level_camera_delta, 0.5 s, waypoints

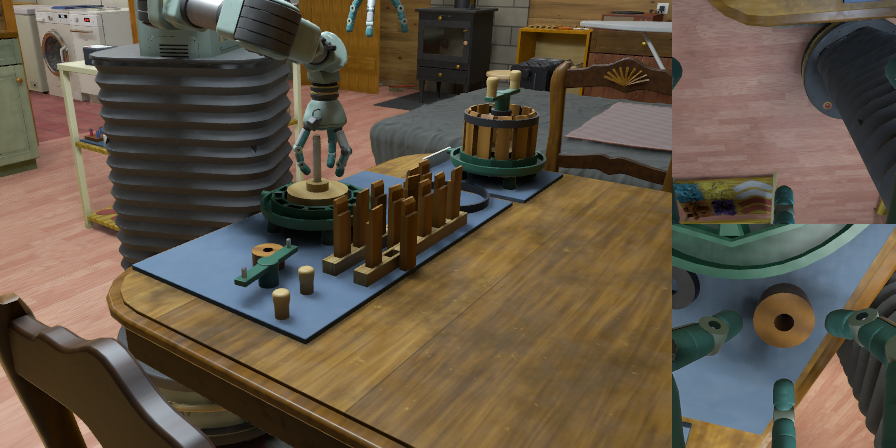R -26 401 1339, 0 100 0, -71 0 70, 66, tips 0 -41 146, 35 21 147, -35 20 147. L 97 142 1691, 0 100 0, -20 0 -98, 142, tips 0 82 147, 71 -41 147, -71 -41 147. Base. Camera 1186, 0 37 93, 100 1 0

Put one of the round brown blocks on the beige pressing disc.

R499515499500500500501t500500500i499499500m501500500 L500500500500500500500 B500500500
